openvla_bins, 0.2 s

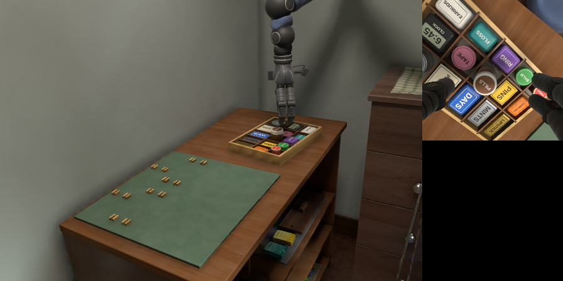R 252 -97 1327, 8 92 39, -2 39 -92, 99, tips 0 -61 177, 15 60 178, -15 60 178. Camera 597, -7 -91 -40

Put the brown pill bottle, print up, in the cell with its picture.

138 118 115 129 127 129 168 128 128 128 128 128 128 128 128 128
